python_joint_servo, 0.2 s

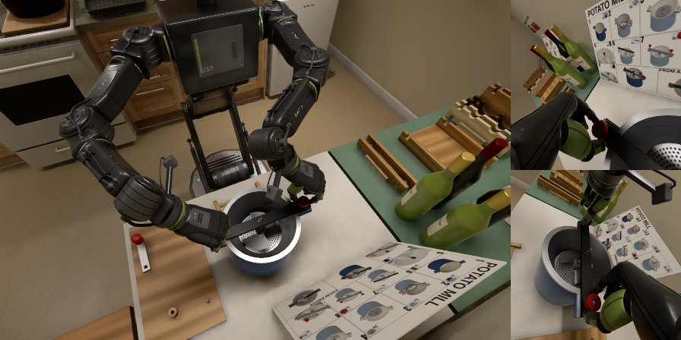R joints 81 39 -69 65 101 -71 -41, 611 -209 182, 0 1 -100, 47 88 1, 14, tips 15 24 124, 16 62 126, 6 44 71, -10 40 63, -21 40 57. L joints 92 -5 -92 48 59 -104 109, 614 33 181, -1 0 -100, -49 -87 0, 12, tips 15 -28 124, 15 -67 125, 7 -44 73, -10 -40 65, -21 -39 59. Torso joints 407. Base. Camera 849 -214 759, -53 24 -81, 41 91 0
right.servo_j([1.410, 0.679, -1.207, 1.128, 1.757, -1.236, -0.711])
right.gripper.move(0.014)
right.move_thumb(0.015, 0.024, 0.124)
right.move_index(0.016, 0.062, 0.126)
right.move_middle(0.006, 0.044, 0.071)
right.move_ring(-0.010, 0.040, 0.063)
right.move_little(-0.021, 0.040, 0.057)
left.servo_j([1.614, -0.087, -1.608, 0.833, 1.030, -1.814, 1.904])
left.gripper.move(0.012)
left.move_thumb(0.015, -0.028, 0.124)
left.move_index(0.015, -0.067, 0.125)
left.move_middle(0.007, -0.044, 0.073)
left.move_ring(-0.010, -0.040, 0.065)
left.move_little(-0.021, -0.039, 0.059)
torso.move(0.407)
base.move(0.000, 0.000, 0.000)

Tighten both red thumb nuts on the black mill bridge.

right.servo_j([1.407, 0.729, -1.239, 1.244, 1.661, -1.141, -0.463])
right.gripper.move(0.000)
right.move_thumb(0.016, 0.034, 0.122)
right.move_index(0.017, 0.050, 0.123)
right.move_middle(0.006, 0.044, 0.068)
right.move_ring(-0.010, 0.040, 0.061)
right.move_little(-0.020, 0.040, 0.056)
left.servo_j([1.629, -0.005, -1.638, 0.992, 1.036, -1.735, 1.841])
left.gripper.move(0.000)
left.move_thumb(0.016, -0.039, 0.121)
left.move_index(0.017, -0.054, 0.122)
left.move_middle(0.007, -0.044, 0.070)
left.move_ring(-0.010, -0.040, 0.062)
left.move_little(-0.020, -0.039, 0.056)
torso.move(0.409)
